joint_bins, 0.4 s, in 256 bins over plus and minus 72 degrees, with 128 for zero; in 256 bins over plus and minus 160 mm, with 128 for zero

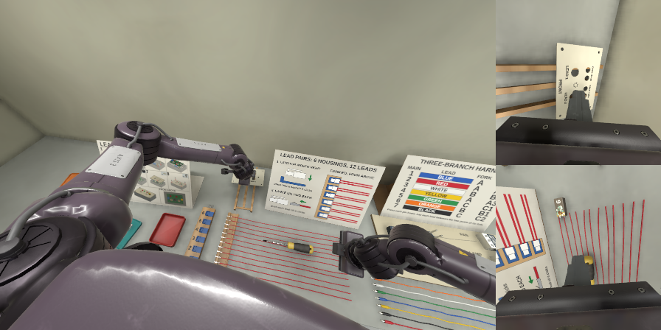R joints 77 66 -112 129 -53 -38 47, 360 -214 131, 29 3 -96, -95 -9 -30, 0. L joints 74 36 -110 84 -41 -35 53, 589 200 76, 49 11 -86, 84 19 51, 0. Torso joints 829. Base. Head 20 50. Camera 128 26 755, 60 22 -77, 34 -94 0

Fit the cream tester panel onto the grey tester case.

127 91 132 113 116 128 151 0 125 117 122 102 149 133 115 0 128 128 128 128 128 128
